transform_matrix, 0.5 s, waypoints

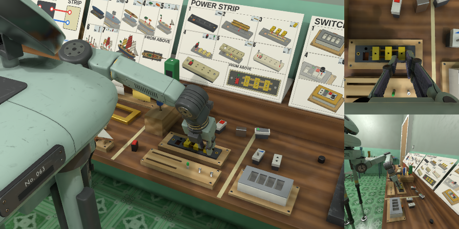R 630 -195 55, 45 -2 -89, -4 -100 0, 22. Base. Camera -268 -514 795, 75 36 -55, 43 -90 -1
matrix: 0.893 -0.044 0.448 0.630 -0.040 -0.999 -0.017 -0.195 0.448 -0.003 -0.894 0.055; gripper: 0.022
base: 0.000 0.000 0.000

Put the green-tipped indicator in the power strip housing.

matrix: 0.886 0.190 0.422 0.562 0.172 -0.982 0.081 -0.180 0.430 0.001 -0.903 0.084; gripper: 0.025
